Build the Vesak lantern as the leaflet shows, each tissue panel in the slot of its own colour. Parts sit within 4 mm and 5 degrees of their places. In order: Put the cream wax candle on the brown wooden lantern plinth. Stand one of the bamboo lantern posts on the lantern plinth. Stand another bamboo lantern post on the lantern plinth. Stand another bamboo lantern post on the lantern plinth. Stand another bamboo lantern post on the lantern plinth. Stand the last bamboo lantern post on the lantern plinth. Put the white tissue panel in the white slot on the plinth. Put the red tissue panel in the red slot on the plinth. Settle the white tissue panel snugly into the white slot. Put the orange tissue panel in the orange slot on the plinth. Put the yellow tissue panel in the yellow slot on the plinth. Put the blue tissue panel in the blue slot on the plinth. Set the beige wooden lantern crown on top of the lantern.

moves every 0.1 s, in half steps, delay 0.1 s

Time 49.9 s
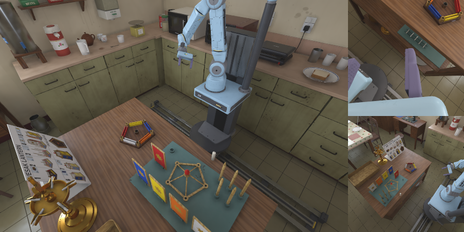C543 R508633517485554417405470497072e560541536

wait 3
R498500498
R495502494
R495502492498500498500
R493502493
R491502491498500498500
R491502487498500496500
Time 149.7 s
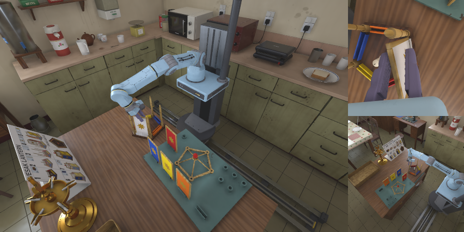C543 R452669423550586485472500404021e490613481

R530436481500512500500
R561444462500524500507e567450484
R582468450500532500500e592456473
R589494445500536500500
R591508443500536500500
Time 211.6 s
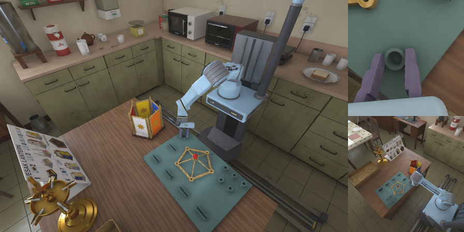C543 R508706420494576435401500510031e549600427

R486500479
R486500479
R484500477
R481500474
R481500472e507512489
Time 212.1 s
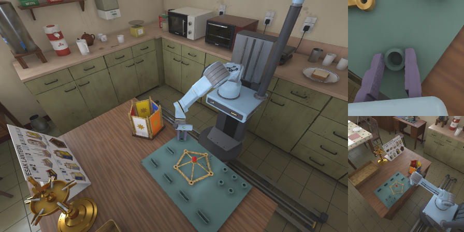C543 R504706414494576435401500510031e549601426

R479500470
R479500470
R479500470
R481500472
R481500472
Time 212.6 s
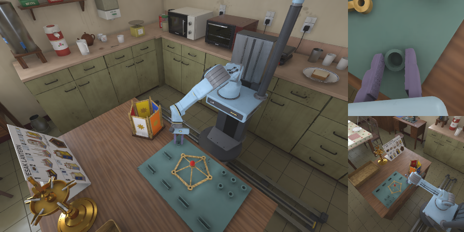C543 R499706407494576435401500510031e550603424

R481500472
R481500472
R484500477
R486500481
R486500483
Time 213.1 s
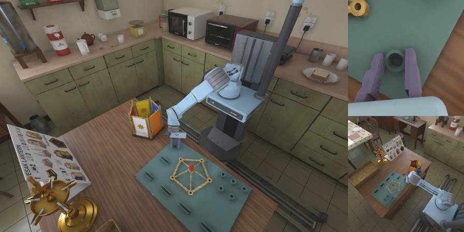C543 R494706400494576435401501510030e550606423

R486500483
R486500483
R488500483
R493500491
hold
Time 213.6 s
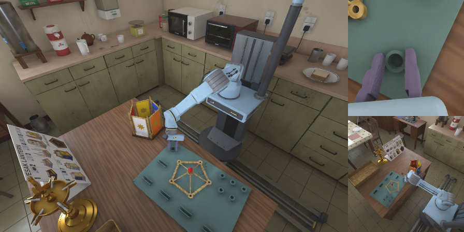C543 R491706395494576435401501510030e549608423

hold
R498500500500500500516
hold
hold
hold
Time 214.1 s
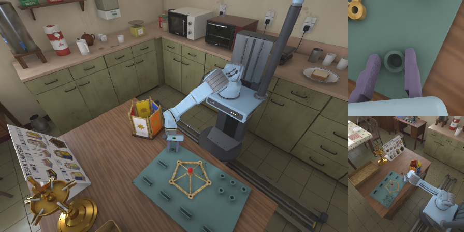C543 R490706395494576435401501510043e549608423

R498498500
R494496501
R492482501
R494458501e509474507
R505440487496500500500e523460506
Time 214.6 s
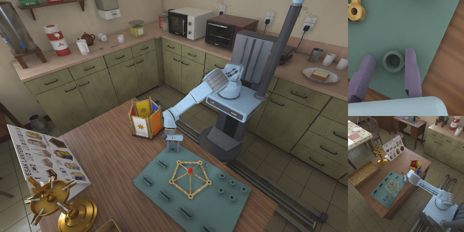C543 R489704395494576435401501511046e549607424

R522430460490500501500e534454503
R534432440484500502500e542456500
R541440428482500502500
R543446424480502502500
R545446421478502502500
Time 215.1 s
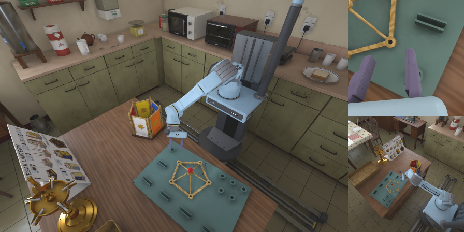C543 R496687383493569428401501510046e558596424

R543448424480500502500
R543448424480500504500
R538454432482500504500e541490490
R529466451486500501500
R515480470492500501500
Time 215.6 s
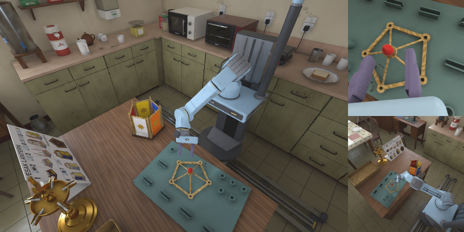C543 R507673363491554416401500511046e570591422

R507492487496500500500
hold
hold
hold
R504520500
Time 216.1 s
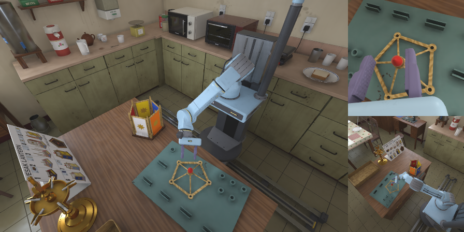C543 R509670359490551414401501511046e572590422

R510542497
R516560494
R520568494
R517564486
R512554477e506548477
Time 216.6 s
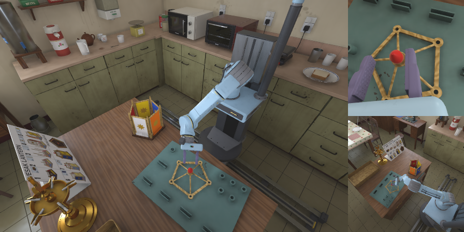C543 R513682358490551414401501511046e572598418

R507538469e508542481
R505524469
R502512482
hold
R500500500
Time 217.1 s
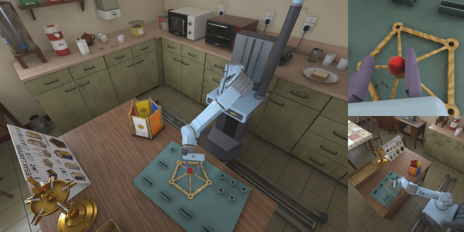C543 R514692351490551414401501511046e573607414

R500500500500500500460
R500500500500500500460
R500500500500500500460
R500500500500500500465
hold
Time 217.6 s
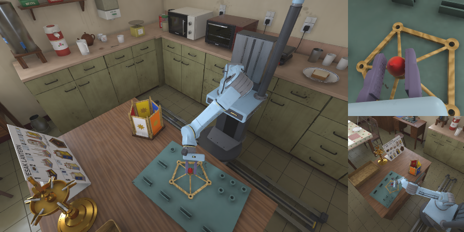C543 R514692351490551414401501511023e573607414

hold
hold
hold
R500478500
R496454504500502500500
R486436519500506500500
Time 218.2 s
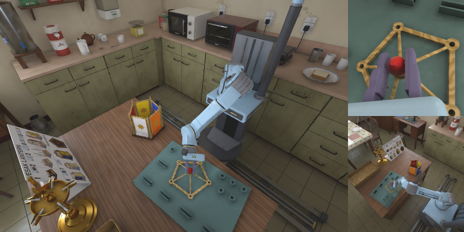C543 R514690351490551414401501511023e573606414

R475430535500510500500
R462426548500514500500
R455428559500518500500e503442532
R452430565500520500500
R452432565500520500500
